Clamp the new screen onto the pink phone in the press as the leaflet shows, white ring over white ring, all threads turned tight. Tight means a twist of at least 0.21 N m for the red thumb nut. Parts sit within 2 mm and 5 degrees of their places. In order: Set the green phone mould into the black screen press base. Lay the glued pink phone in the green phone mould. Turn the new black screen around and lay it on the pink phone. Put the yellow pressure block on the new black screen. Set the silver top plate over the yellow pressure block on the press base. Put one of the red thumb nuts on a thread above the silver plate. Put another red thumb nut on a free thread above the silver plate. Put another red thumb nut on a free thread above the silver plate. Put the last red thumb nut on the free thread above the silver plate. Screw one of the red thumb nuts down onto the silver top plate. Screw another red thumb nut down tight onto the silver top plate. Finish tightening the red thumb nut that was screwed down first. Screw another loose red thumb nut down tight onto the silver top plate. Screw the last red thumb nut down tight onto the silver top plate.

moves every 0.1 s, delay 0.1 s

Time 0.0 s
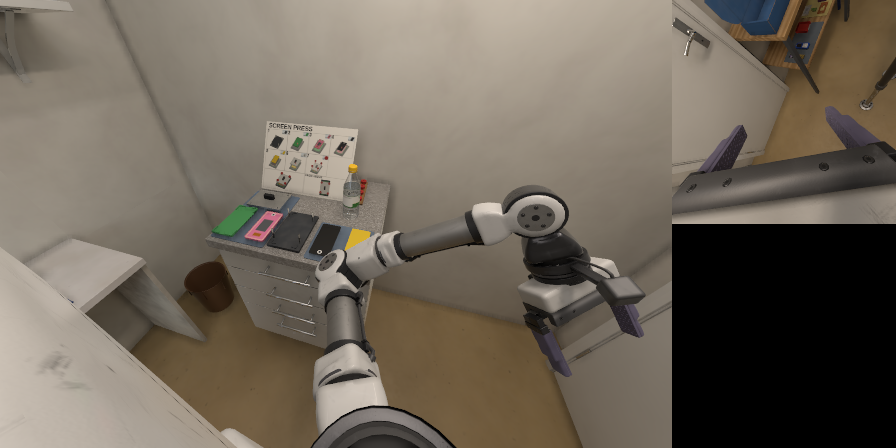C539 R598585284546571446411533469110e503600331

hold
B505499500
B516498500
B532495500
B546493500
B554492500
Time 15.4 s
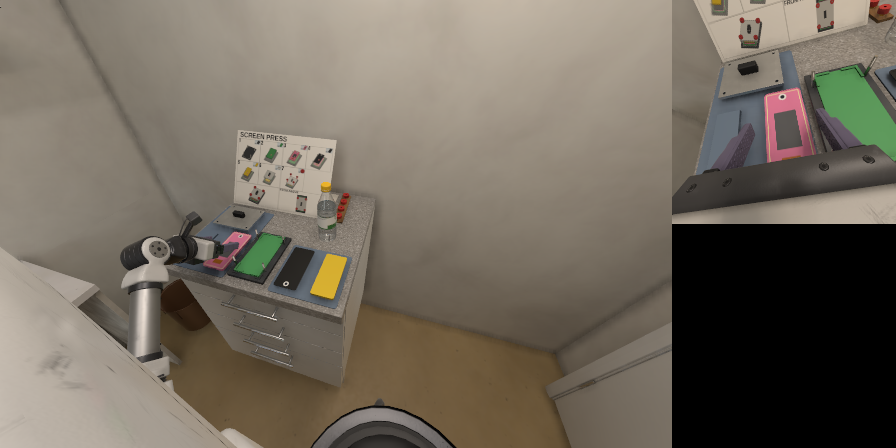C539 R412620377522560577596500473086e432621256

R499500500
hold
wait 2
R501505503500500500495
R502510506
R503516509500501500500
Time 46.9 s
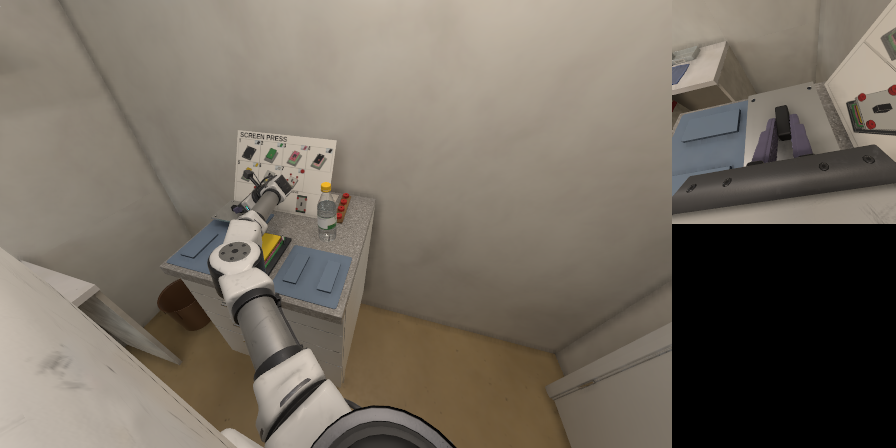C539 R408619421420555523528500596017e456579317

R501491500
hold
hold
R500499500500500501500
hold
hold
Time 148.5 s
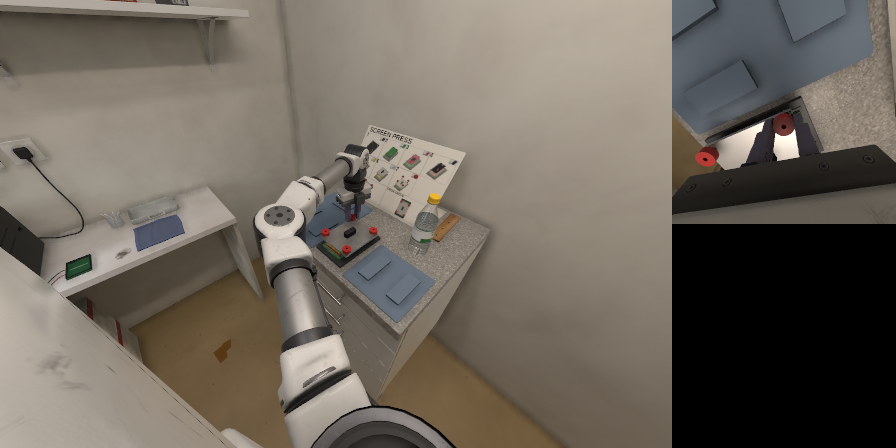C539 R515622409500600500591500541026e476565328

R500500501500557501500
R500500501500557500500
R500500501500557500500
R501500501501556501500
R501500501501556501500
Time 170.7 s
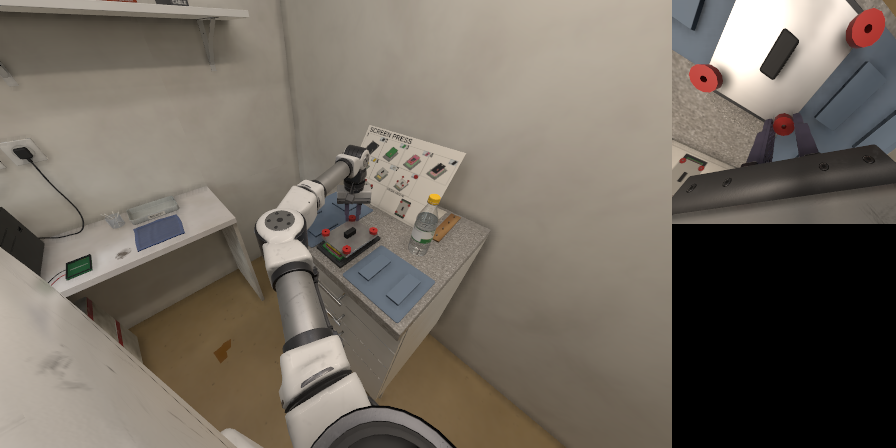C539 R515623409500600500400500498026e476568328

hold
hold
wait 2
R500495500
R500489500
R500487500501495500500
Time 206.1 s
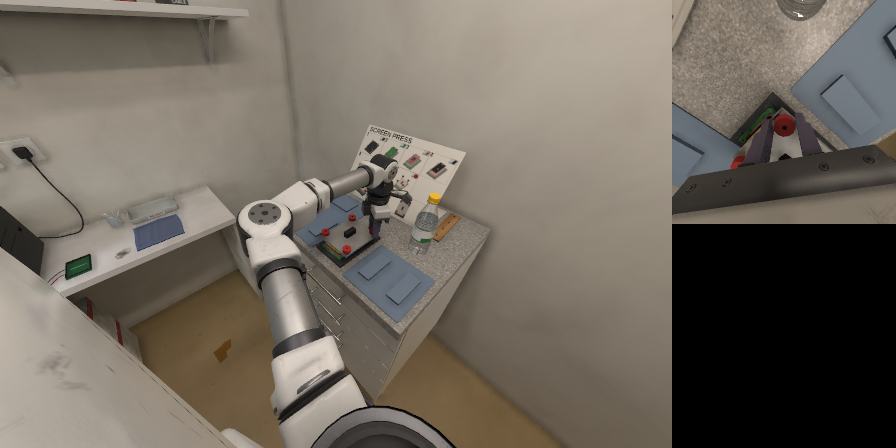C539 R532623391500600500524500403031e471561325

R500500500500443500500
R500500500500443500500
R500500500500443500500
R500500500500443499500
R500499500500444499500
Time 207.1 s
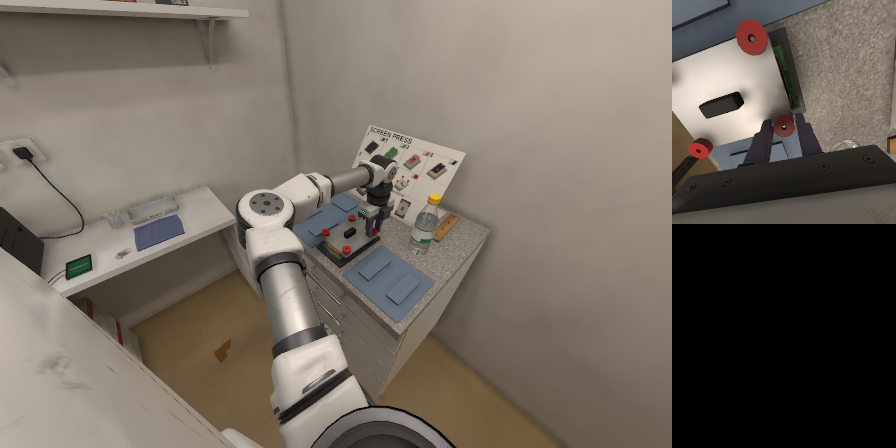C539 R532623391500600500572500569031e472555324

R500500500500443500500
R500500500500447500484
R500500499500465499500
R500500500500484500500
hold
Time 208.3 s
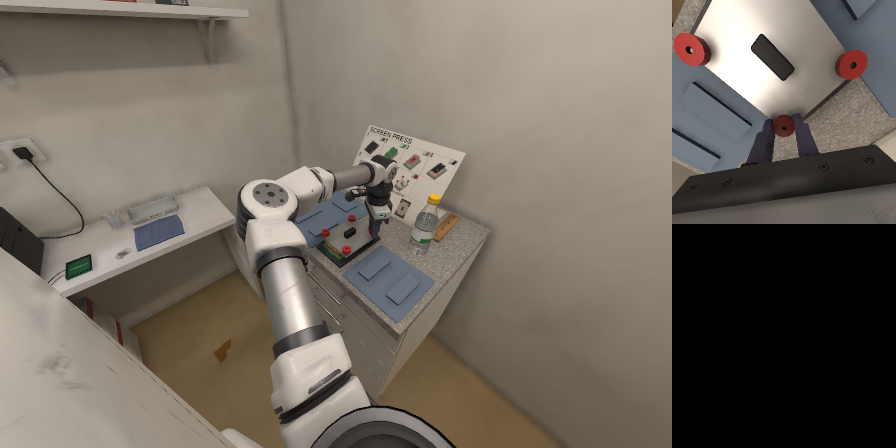C539 R532623390500600500488500599026e473551323

R500500500500553500500
R500500500500554500500
R500500500500554500500
R500500500500553500500
R500500500500553501500
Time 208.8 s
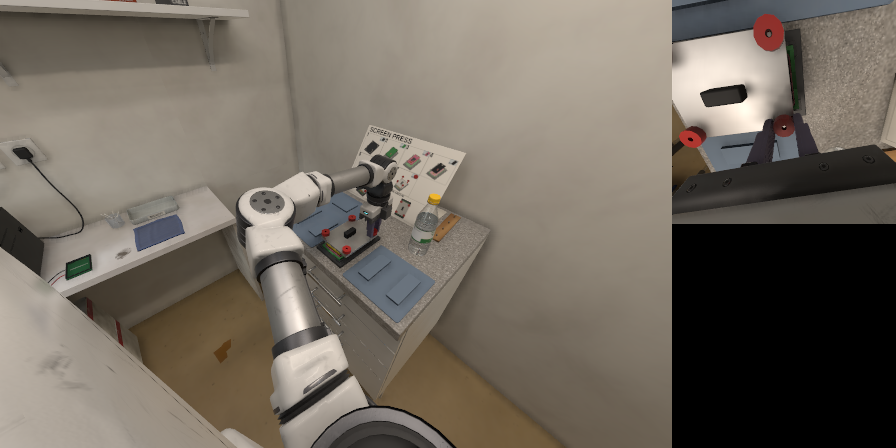C539 R532623391500600500575500566026e472555324

R500500500500554501500
R500500500500554500500
R500500500500553500500
R500500500500553500500
R500500500500554501500
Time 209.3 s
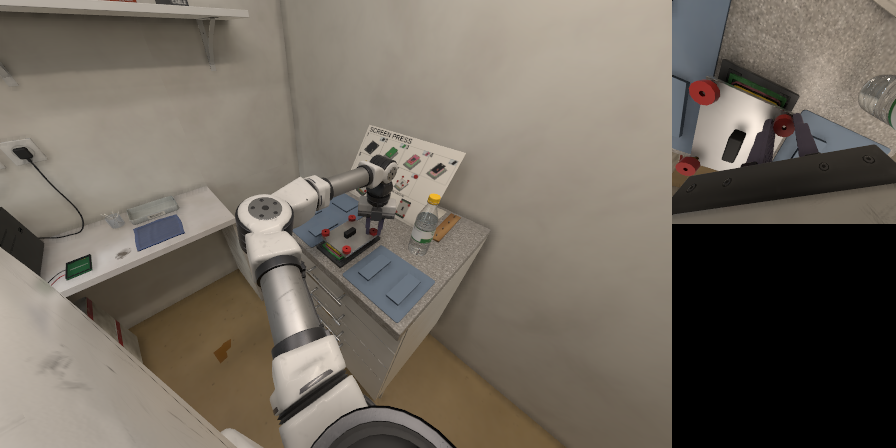C539 R532623391500600500597500475026e471559324

R499500500500554501500
R499500500500554501500
R499500500500553501500
R499500500500553501500
R499500500500554501500
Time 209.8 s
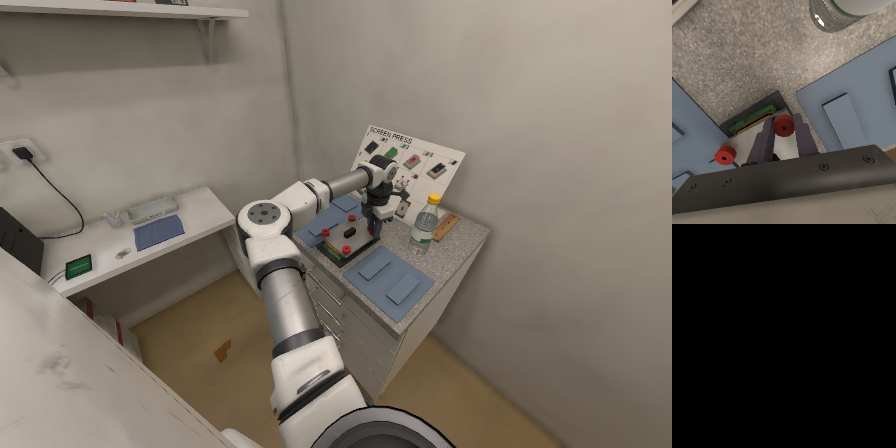C539 R532623391500600500523499403026e470562325

R499500500501554501500
R499500500501554501500
R499500501500553501500
R499500501500553501500
R499500501500550500500
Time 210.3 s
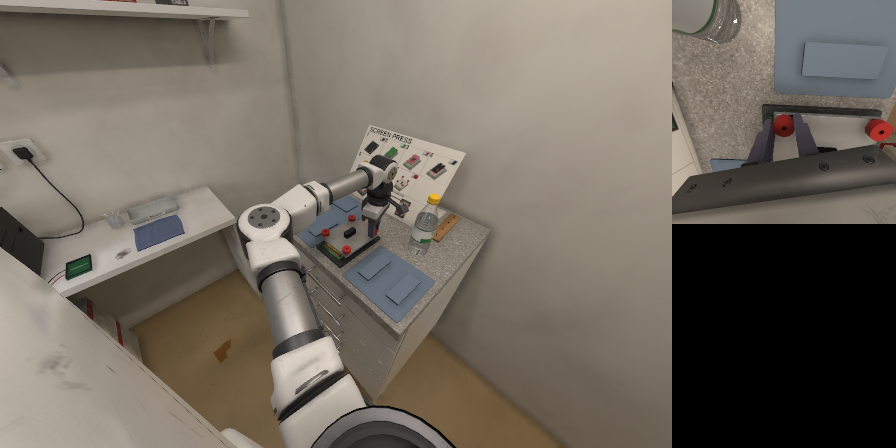C539 R532623390500600500439500421026e470564325

R499500501500532500500
hold
R499500501501503500500
hold
hold
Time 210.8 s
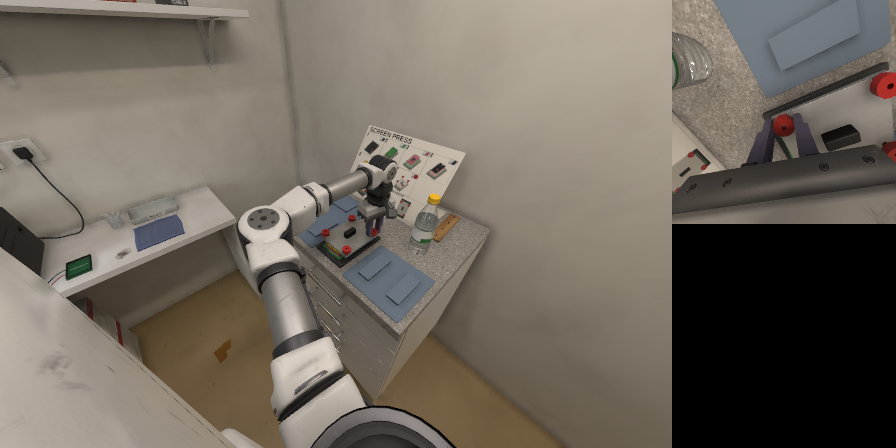C539 R532623390500600500414500449026e470565325

R499500500500514501500
R499500500500527501500
R499500500500521500500
hold
R499500500500502500500
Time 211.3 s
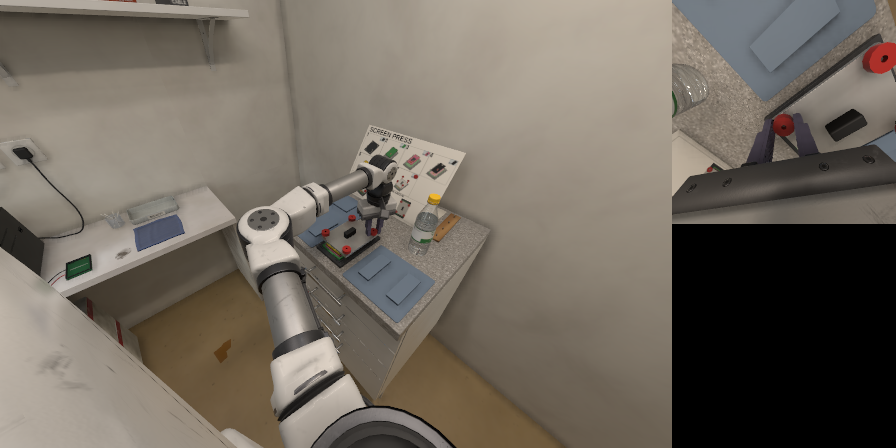C539 R532623391500600500404500472026e470565325

hold
R500500500500504500500
R500500500500515500500
R499500500500526501500
R499500500500521501500
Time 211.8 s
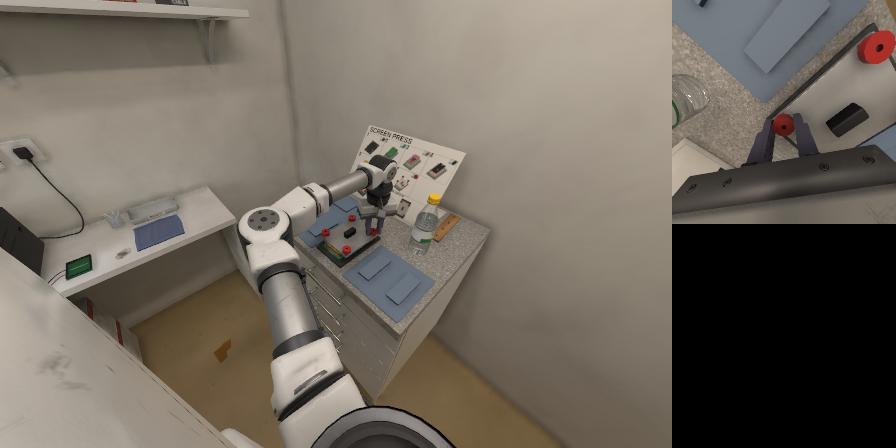C539 R532623391500600500401500485026e470565325

R499500499500509500500
hold
R499500499500501500500
R499500499500503500500
R499500499500515500500
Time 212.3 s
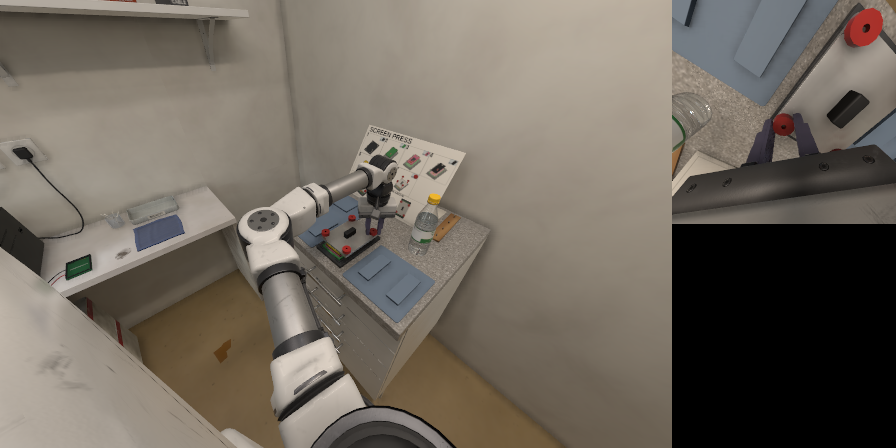C539 R532623391500600500400500500026e470566325

R499500500500526500500
R499500500500521501500
hold
hold
hold
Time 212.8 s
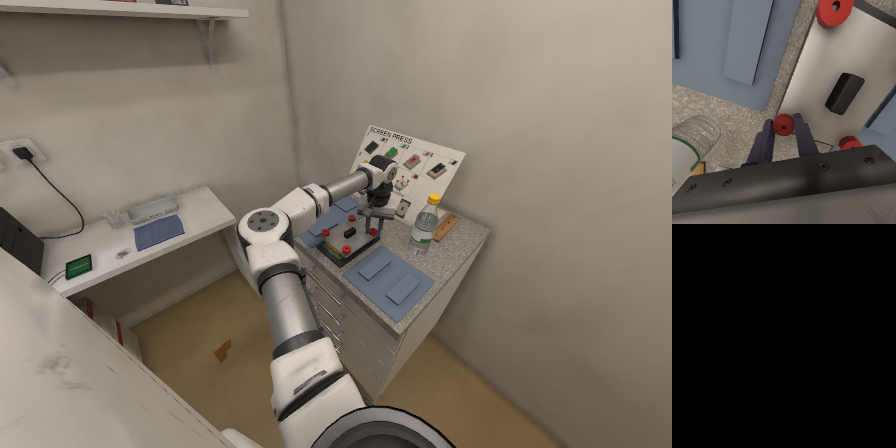C539 R532623391500600500403500525026e470566325

R499500500500500500510
R499500500500500500509
hold
hold
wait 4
R500494500
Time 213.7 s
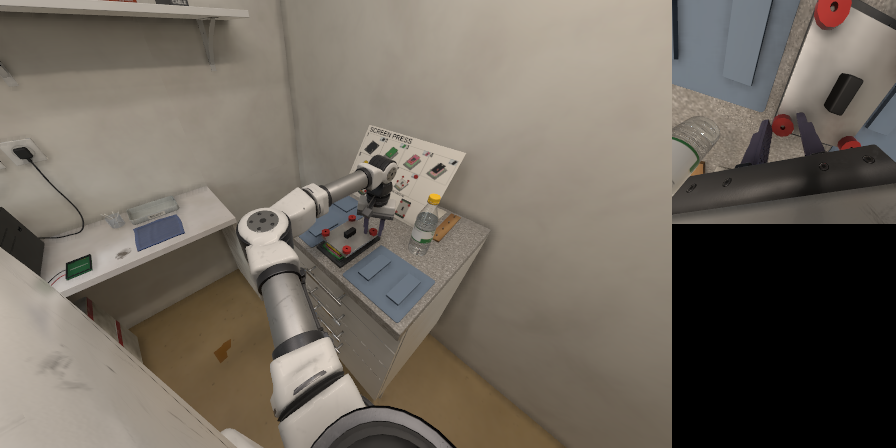C539 R532623391500600500403500525035e470566325

R500488500500499500500
R500488500500493500500
R500491500500485500500
R499491500500471500500
R497488499500459500500
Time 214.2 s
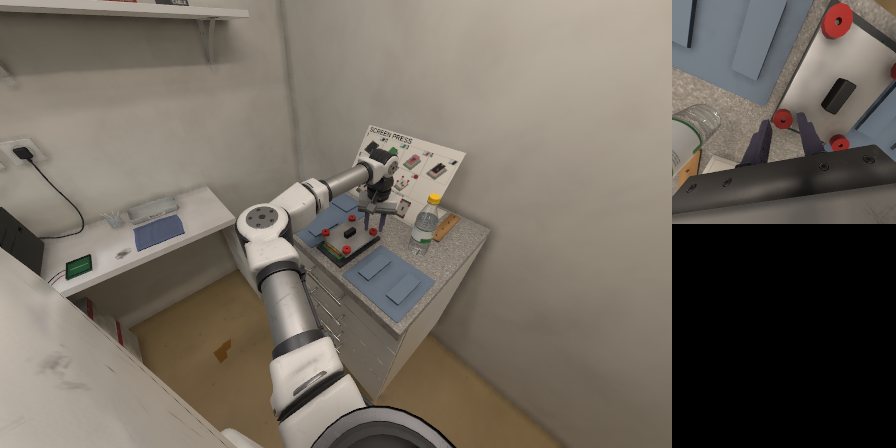C539 R532618391500600500400500510035e470564325

R493488499500451500500
R490489499500448499500
R488492500500446499500
R486494499500446499500e492496495
R485497499500446500500
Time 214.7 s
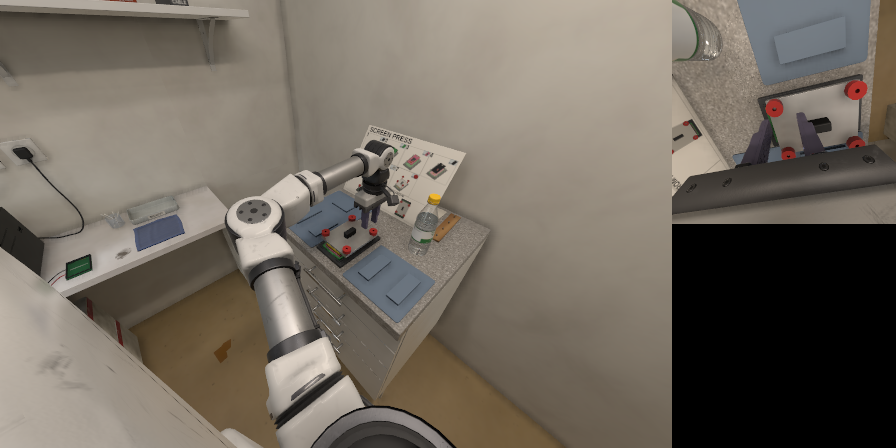C539 R527613390500600500432500426035e468559323

R485499499500446500500
R485500499500446499500
R484501499500446499500
R484502499500447500500
R485502499500447500500
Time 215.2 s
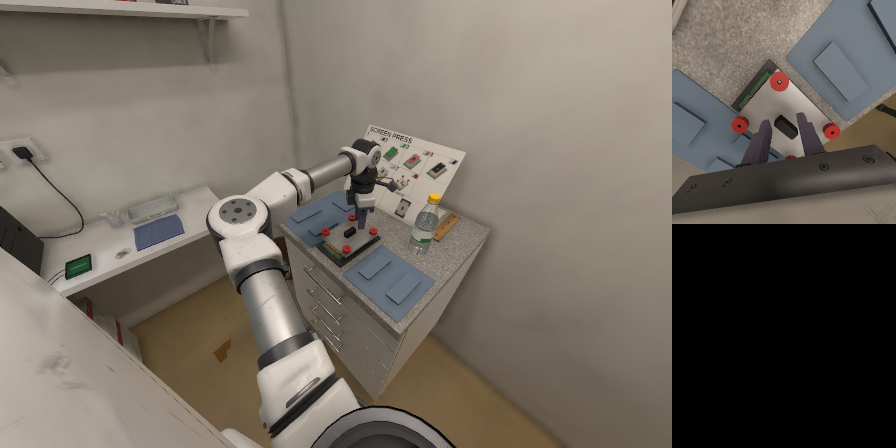C539 R519612390500600500525500403035e463556320

R485502499500446499500
R485502499500446499500
R485503499500446500500
R485503499500446500500
R485503499500446500500
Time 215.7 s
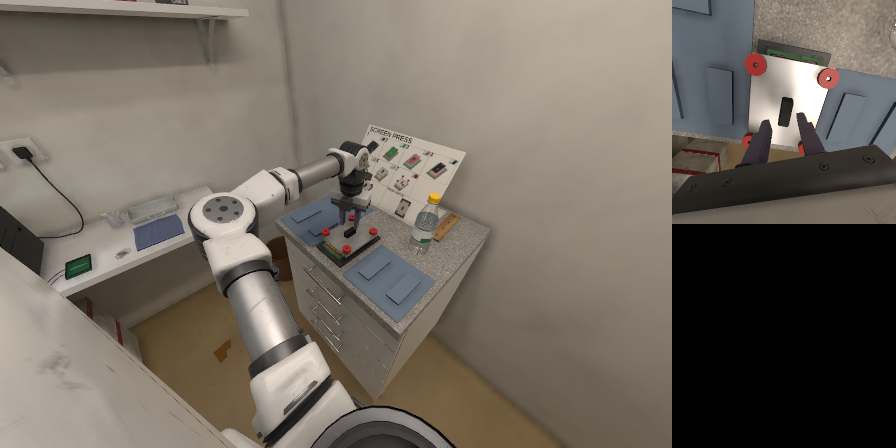C539 R511614389500600500595500467035e459552316

R485503499500446500500
R485503499500446500500
R484503499500446500500
R484503499500447499500
R485502499501447499500
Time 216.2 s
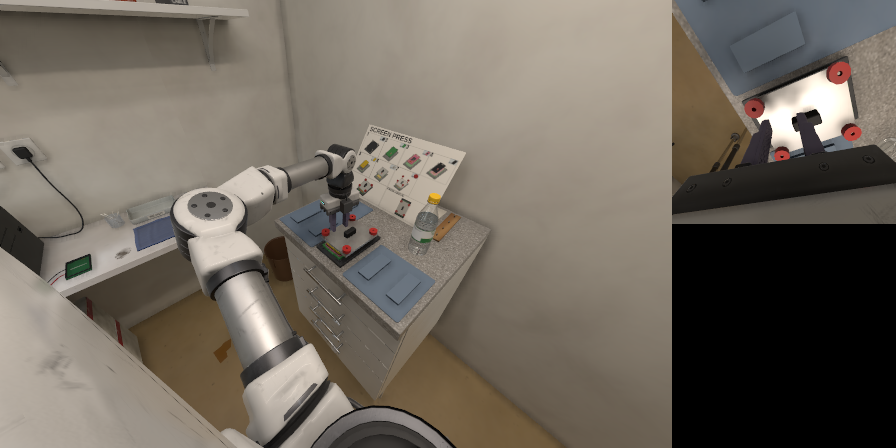C539 R503615389500600500579500561035e456548312

R485502499500446500500
R486502499500446500500e493503496
R485501499500448500500e491505495
R485501499500452500500
R490500499500465500500
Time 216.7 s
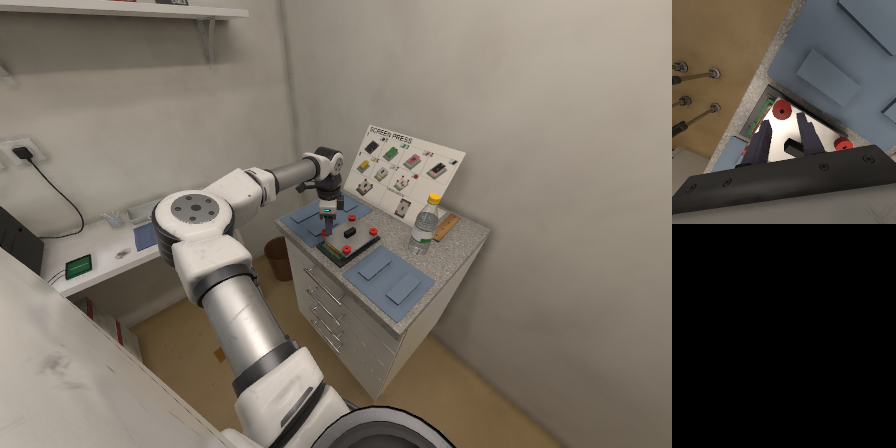C539 R495616388500600500494500600035e453547309

R494500499500479500500
R497499500500489500500
R499500500500495500500
R500500500
hold
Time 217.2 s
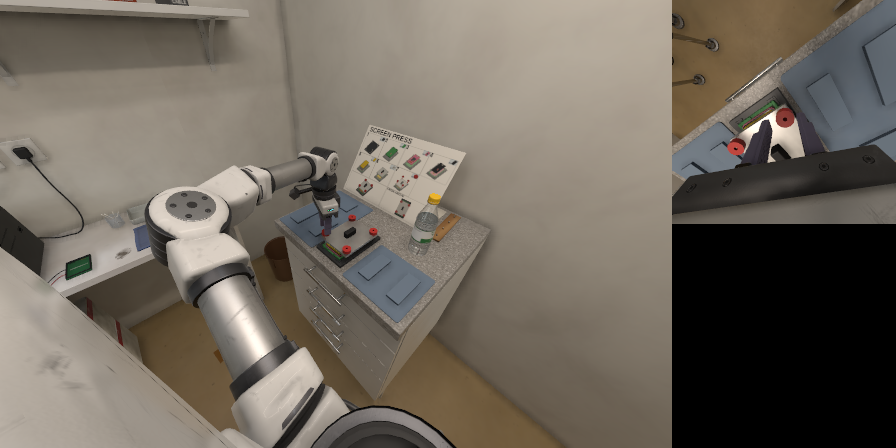C539 R492616388500600500465500594035e453545308

R500500500500500500500
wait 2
R500505501500499500500
R500511501500498500500
R500514501500497500500
R500512501
R500507501500499500500
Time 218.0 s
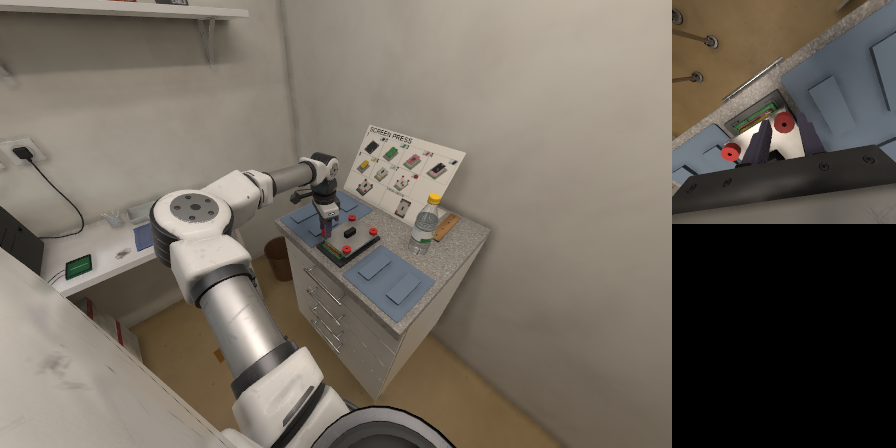C539 R492621388500600500462500592035e452547308

hold
R501501500
R501500500500500500480
R500500500
hold
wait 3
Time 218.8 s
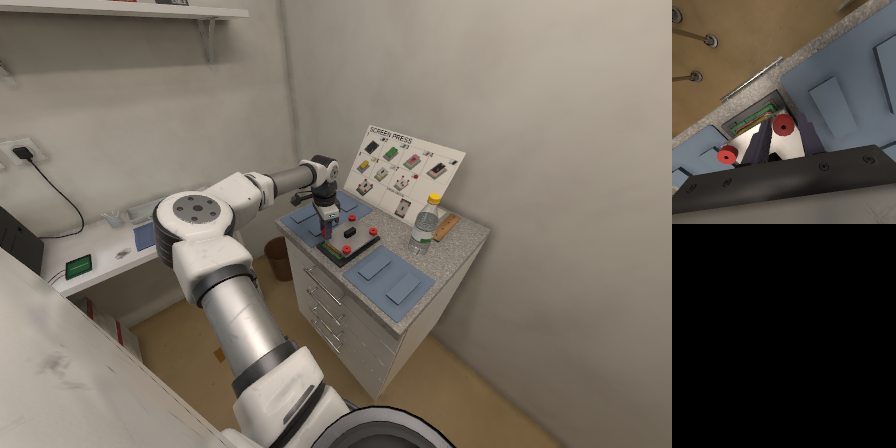C539 R492622388500600500462500592035e453547309

hold
hold
hold
hold
R500500500500523500500
R500500500500546500500
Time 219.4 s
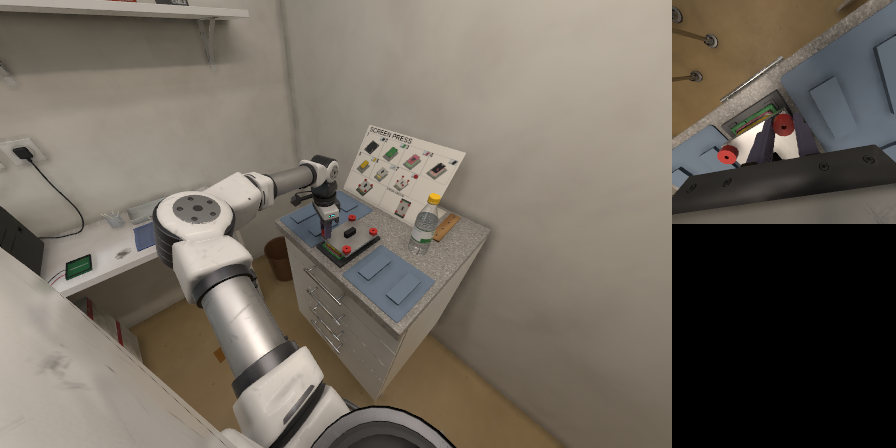C539 R492622388500600500465500594026e453547309

R500500500500556500500
R500500500500557500500
R500500500500557500500
R500500501500556501500
R500500501500556501500
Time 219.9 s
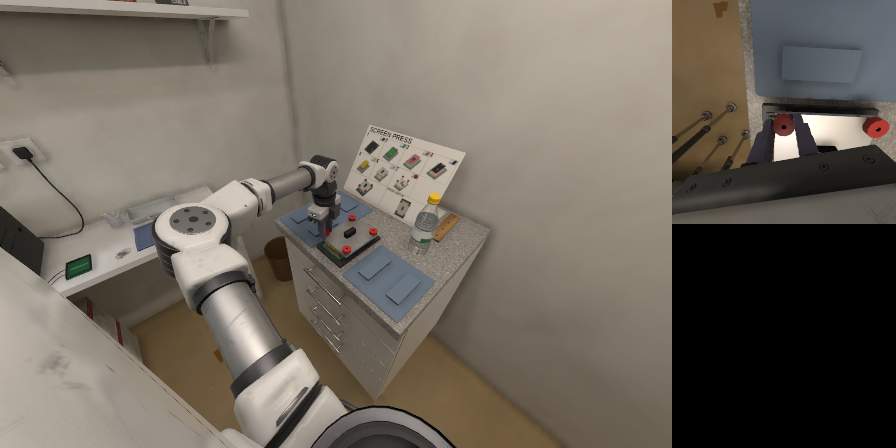C539 R492622388500600500561500579026e450552309

R500500501500557501500
R500500501500557500500
R500500501500557500500
R500500501500557501500
R500500501500557501500
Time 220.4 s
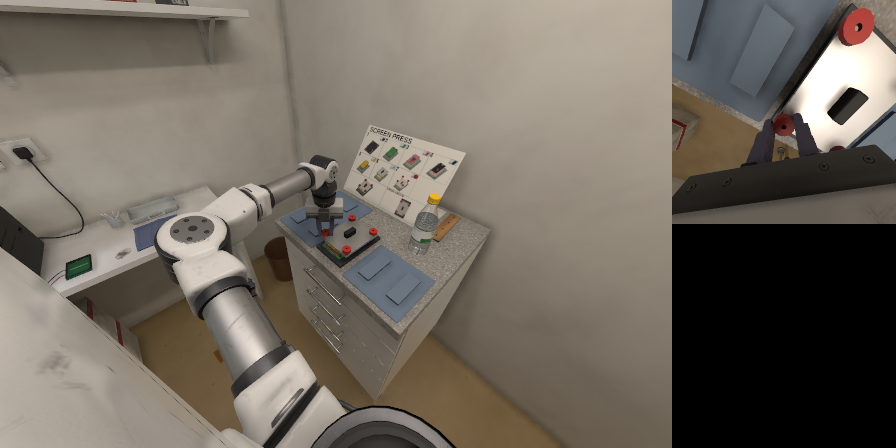C539 R492622388500600500599500487026e449557309

R500500501500557501500
R500500501500557500500
R500500501500557500500
R500500501501557500500
R500500501501557500500
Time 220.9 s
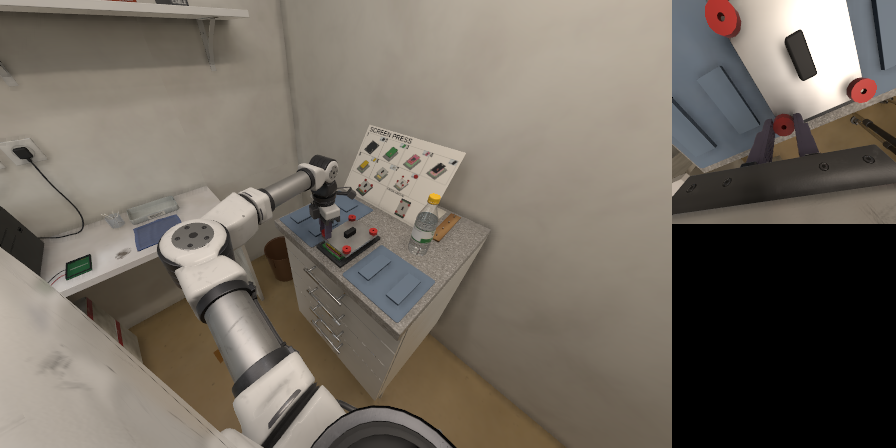C539 R492622388500600499538499408026e449560310

R500500501500556501500
R500500500500556501500
R500500500501557500500
R500500500500557500500
R500500500500557500500
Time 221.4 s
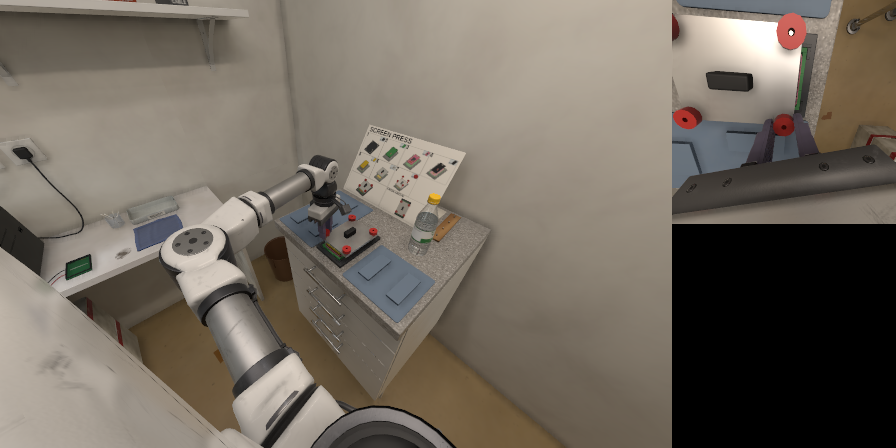C539 R492622388500600500440500420026e448563310

R500500500500557500500
R500500500500557501500
R500500500500557501500
R500500500500553501510
R500500500500536501505
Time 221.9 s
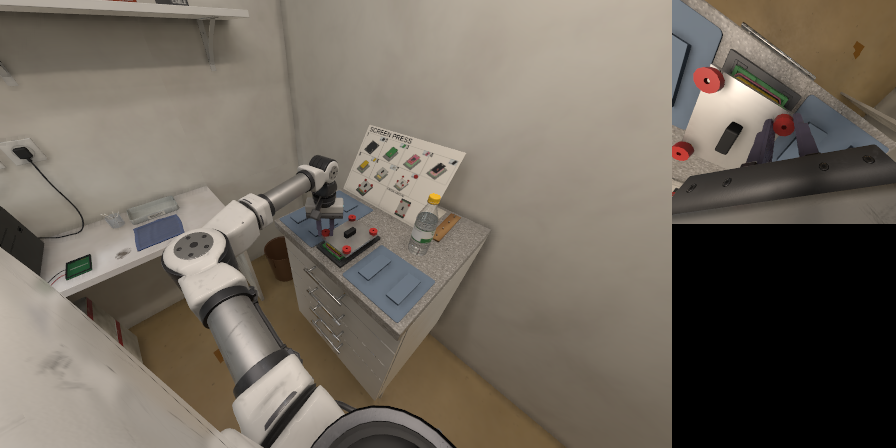C539 R492622388500600500401500511026e448565310

R500500500500513500500
R500500500500482500500
R500500500500456500500
R500500500500445500500
R500500500500443500500
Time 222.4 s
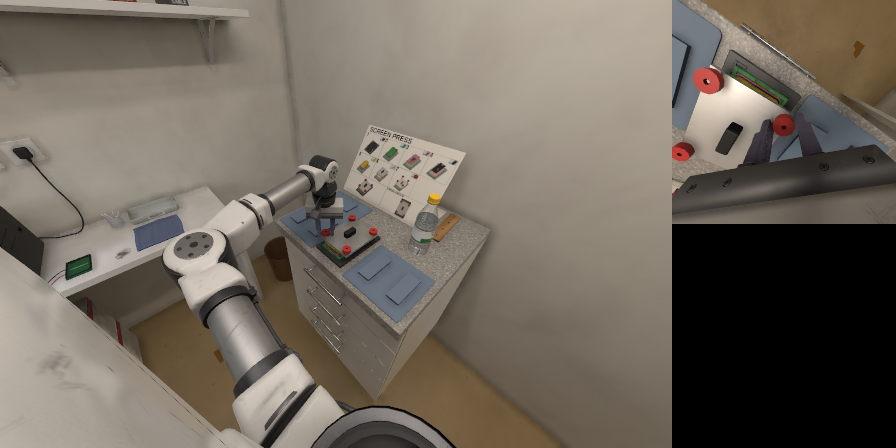C539 R492622388500600500400500492031e448565310

R500500500500443500500
R500500500500443500500e501499501
R500500500500444500500
R500500500500444500500
R500500500501443500500
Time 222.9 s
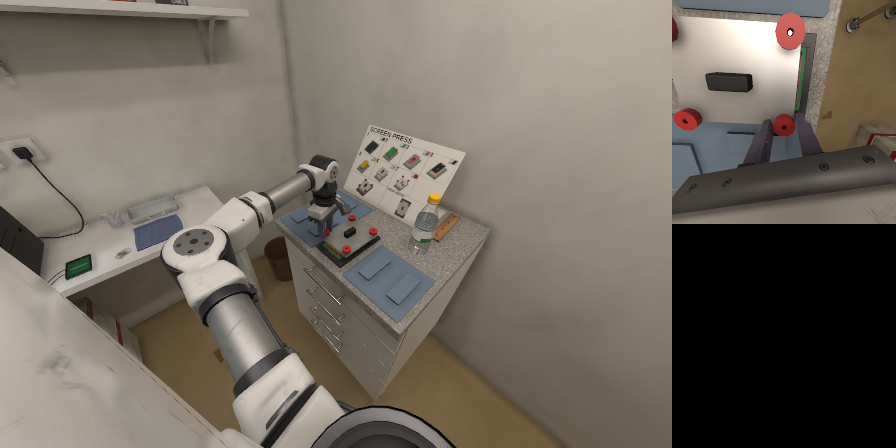C539 R492622388500600500456500410031e448564310

R500500500501443499500
R500500500500443499500
R500500500500443499500
R500500500500443500500
R500500500500443500500
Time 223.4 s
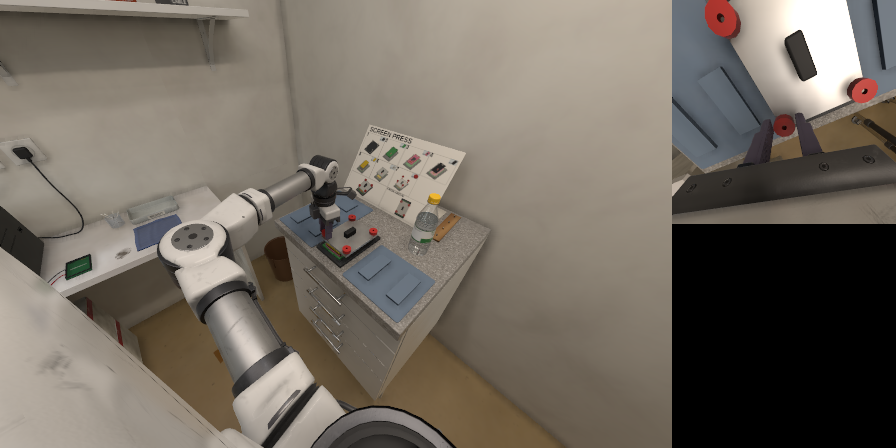C539 R492622388500600500556500417031e448561309

R500500500500444500500
R500500500500444500500
R500499500501443499500
R500500500501443499500
R500500500500443500500
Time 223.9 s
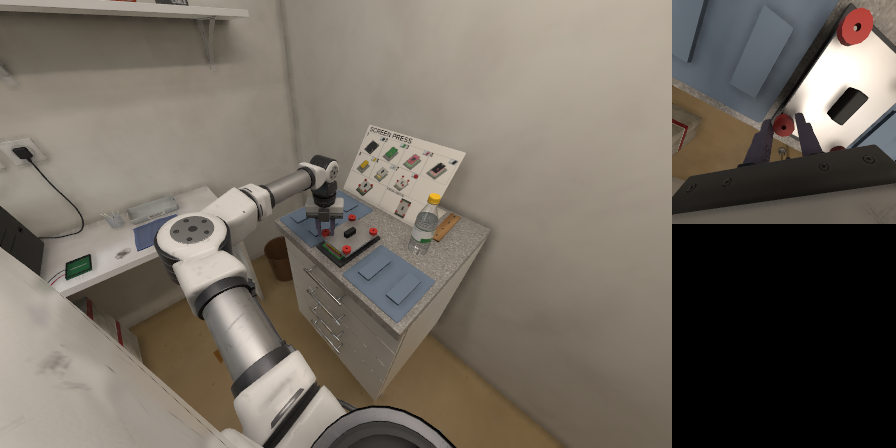C539 R492622388500600500600500507031e449557309

R501500500500443500500
R500500500500443500500
R499500500500444499500
R500500500500444499500
R500500500500443500500
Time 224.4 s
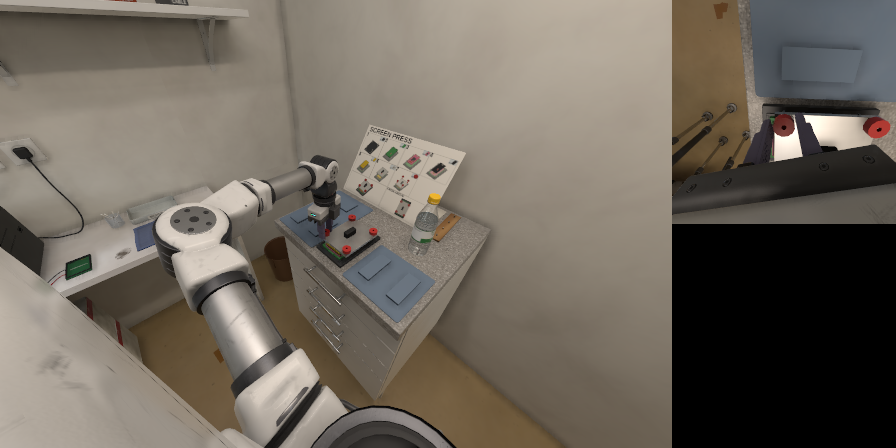C539 R492622388500600500545500589031e451552309

R500500500500443500500e503493500
R500500500500447500484
R500500500500464500500
R500500500500484500500
hold
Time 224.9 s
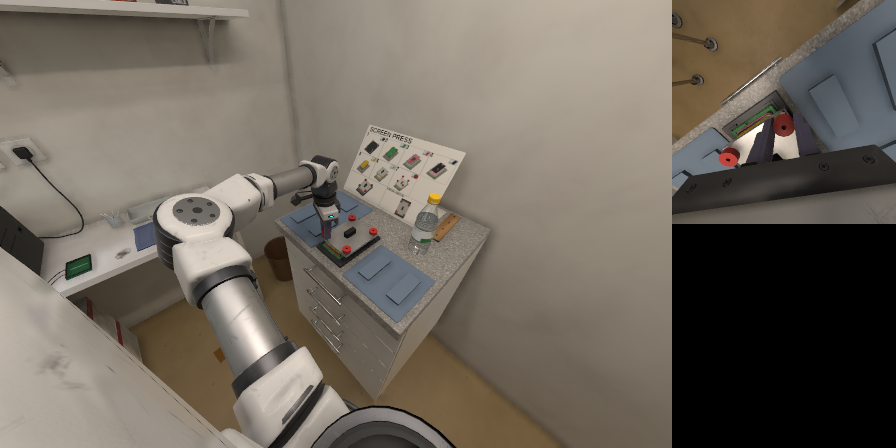C539 R492622388500600500463500593026e452548309

R500499500500499500500
hold
hold
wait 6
R500499500500523500500
R500499500500547500500
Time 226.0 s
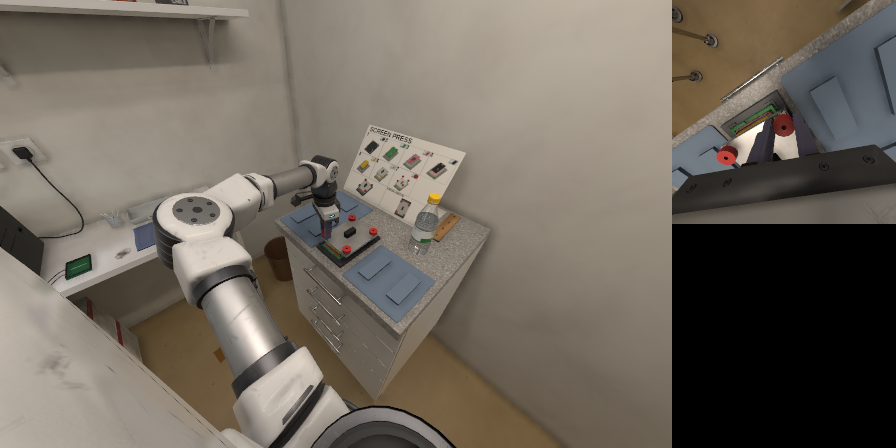C539 R492622388500600500461500592026e452548309

R500499500500556500500
R500499500500556500500
R500499500500557500500
R500499500500557500500
R500499500500557501500
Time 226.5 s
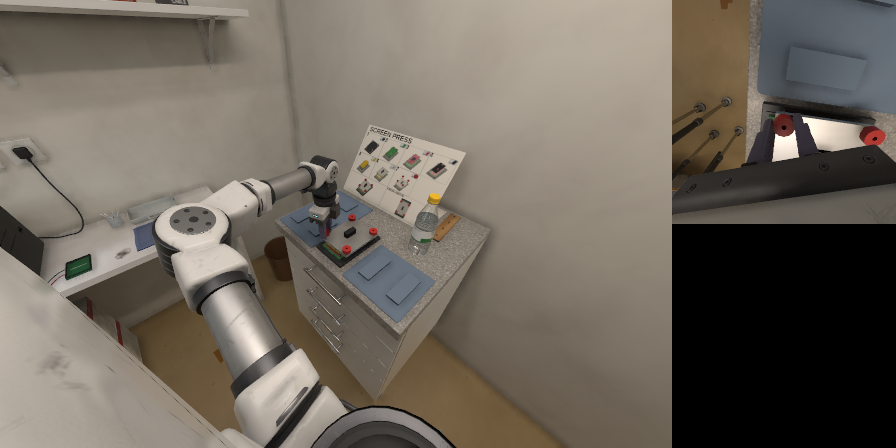C539 R492622388500600500553500585026e450553309

R500499500500557501500
R500498500500557501500
R500498500500557501500
R500498500500557501500
R500498500500557501500
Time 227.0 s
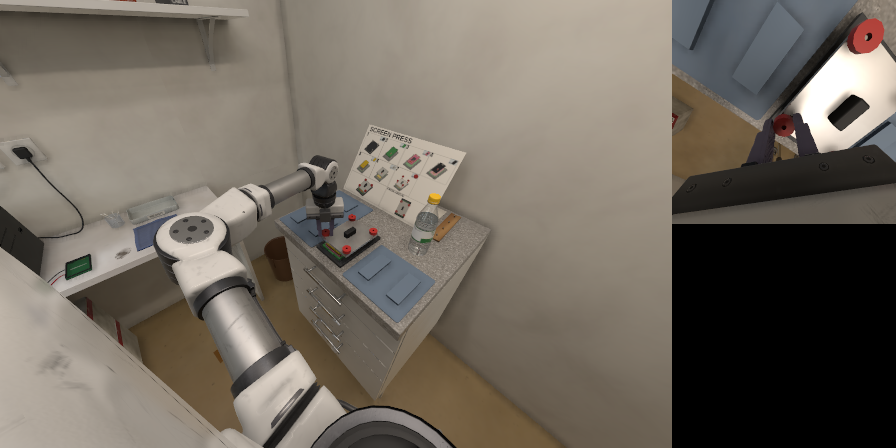C539 R492622388500600500600500497026e449557309

R500499500500557501500
R500499500500556501500
R500498500500556501500
R500498500500557501500
R500498501500557500500
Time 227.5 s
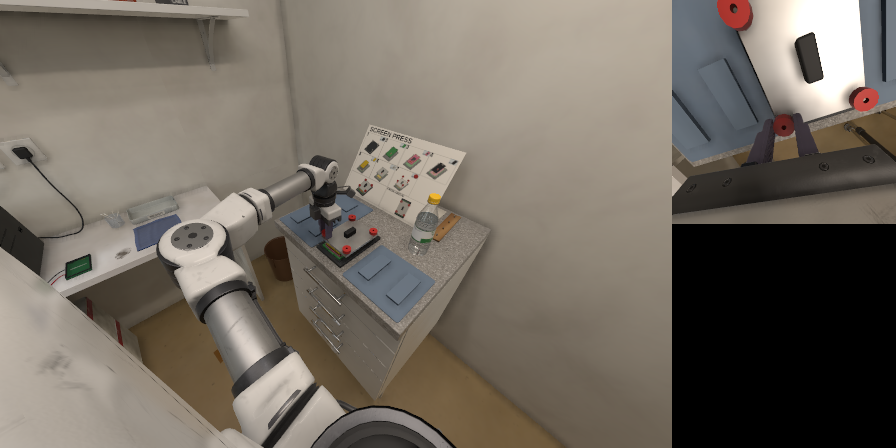C539 R492622388500600500539500408026e448561309

R500498501500557500500
R500498500500557500500
R500498500500557500500
R500498500500557501500
R500498500500557501500
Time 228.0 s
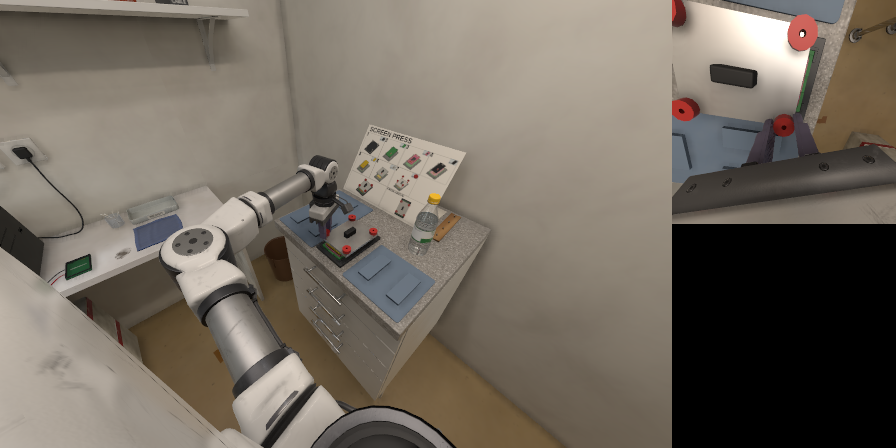C539 R492622388500600500440500420026e448564310

R500498500500557501500
R500498500500557501500
R500498500500557501500
R500498500500553501510
R500498500500535501506
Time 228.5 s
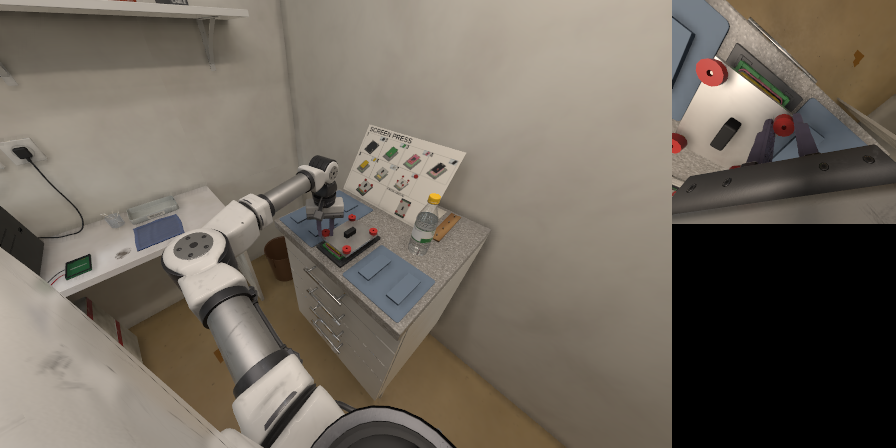C539 R492622388500600500400500502026e448566310

R500498500500512500500
R500499500500482500500
R499501500500457500500
R500501500500445500500
R500500500500443500500
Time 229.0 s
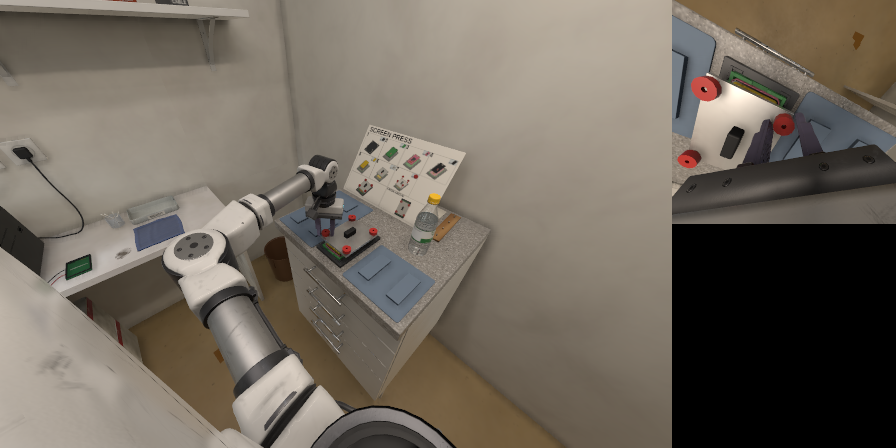C539 R492622388500600500400500502032e448565310

R500500500500444500500
R500500500500444500500e501499501
R500500500500443500500
R500500500500443499500
R500500500500443499500
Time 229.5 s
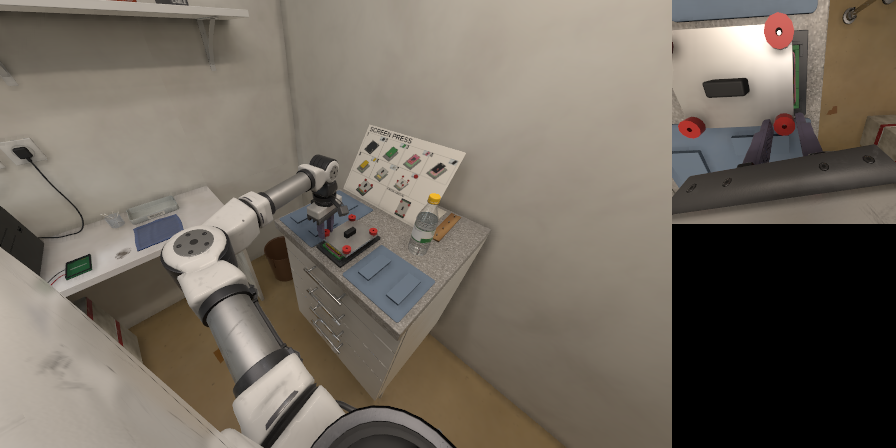C539 R492622388500600500447500415032e448564310

R500500500500443500500
R500500500500443500500
R500500500500443500500
R500500500500443500500
R500500500501444500500
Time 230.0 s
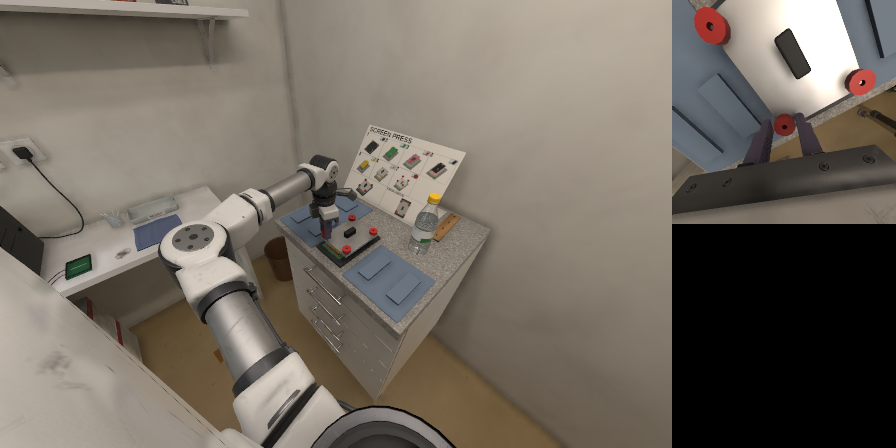C539 R492622388500600500547500412032e449561310

R500500500501444500500
R500500500500443499500
R500500500500443499500
R500500500500443500500
R500500500500443500500
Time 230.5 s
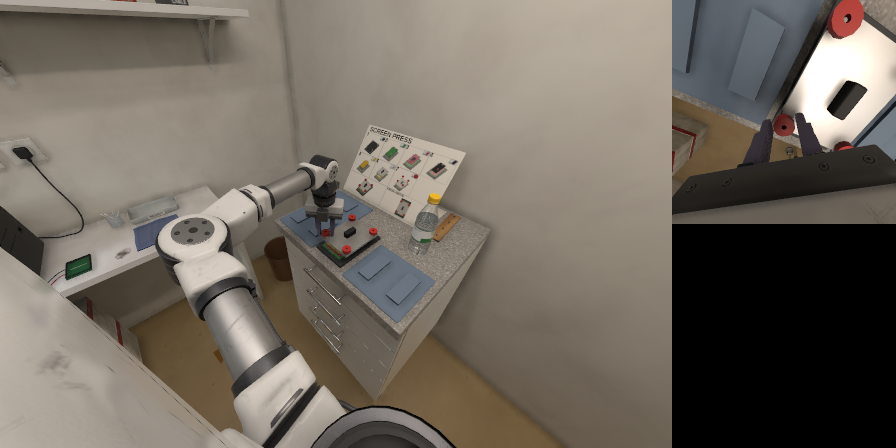C539 R492622388500600500600500496032e449557309

R500500500500443500500
R499500500500444500500
R500500500501444500500
R500500500501443500500e501494499
R500499500500443499500
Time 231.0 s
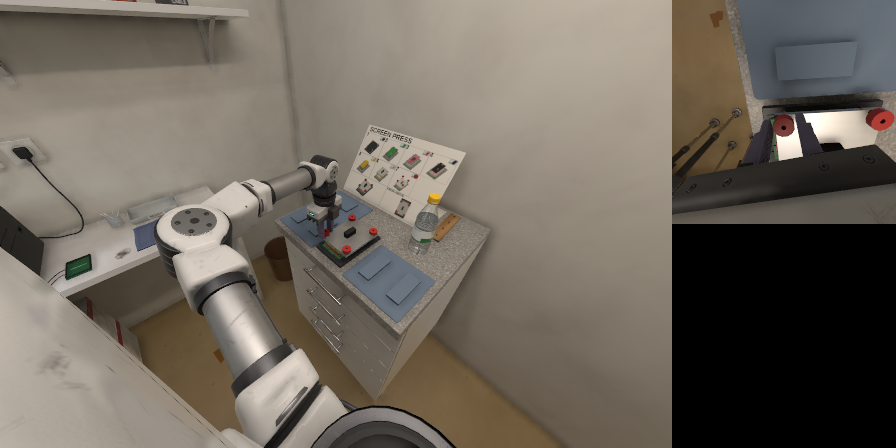C539 R492622388500600500554500584032e451553309

R500500500500443499500
R500500500500447500484
R500500500500465500500
R500500500500484500500
R500500500500495500500
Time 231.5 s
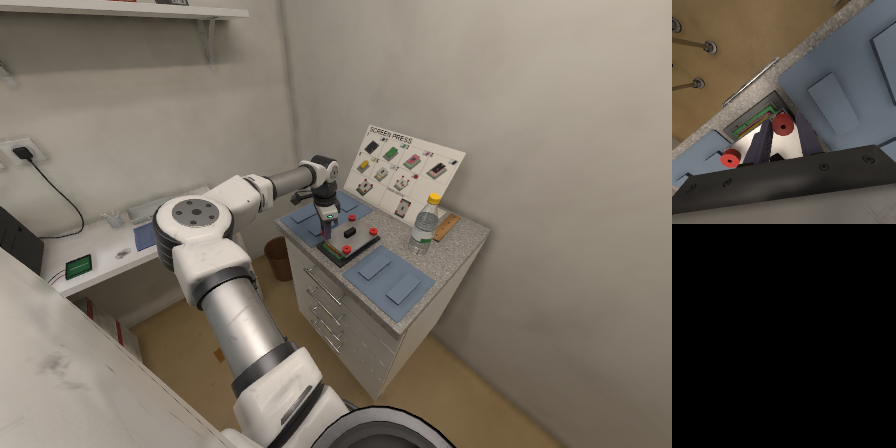C539 R492622388500600500465500594031e452549309

hold
hold
hold
hold
R499500500500523500500
R499500500500546500500
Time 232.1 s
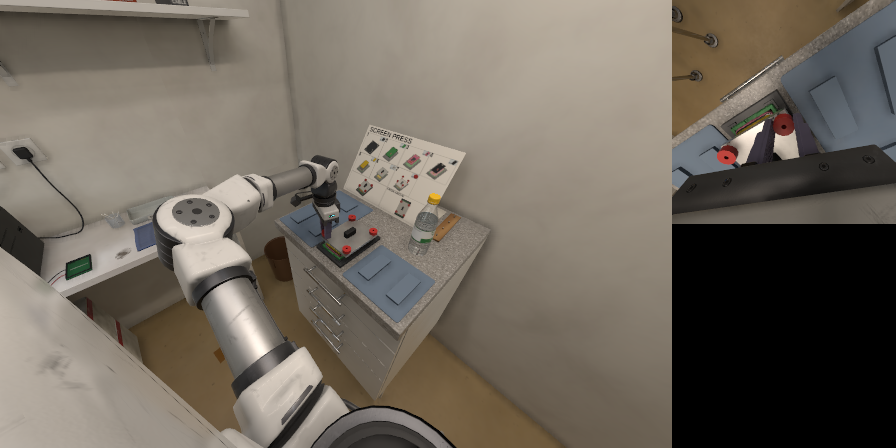C539 R492622388500600500464500593026e452549309

R500500500500556500500
R500500500500557501500
R500500500500557501500
R500500500500557500500
R500500501500557500500
